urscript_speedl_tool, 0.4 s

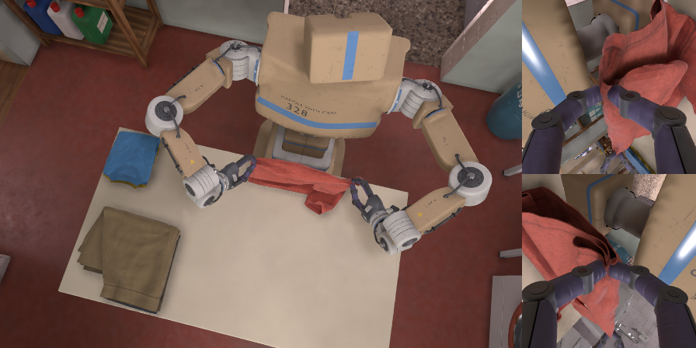R -20 1118 355, 62 55 56, 15 -78 61, 0, tips 0 -9 143, 0 7 143. L 304 1102 278, -29 53 79, -14 80 -59, 1, tips 0 6 146, 0 -11 148. Base. Camera 1263, 0 96 27, 100 0 0

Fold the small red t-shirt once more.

speedl(in_tool([0.000, 0.004, 0.000, -0.03, 0.01, 0.02]), a=5) # right
rq_move(255) # right
set_thumb([0.000, 0.000, 0.000]) # right
set_index([0.000, 0.000, 0.000]) # right
speedl(in_tool([-0.001, -0.013, -0.003, 0.08, 0.01, -0.03]), a=5) # left
rq_move(255) # left
set_thumb([0.000, 0.000, 0.000]) # left
set_index([0.000, 0.000, 0.000]) # left
set_base([0.000, 0.000, 0.000])
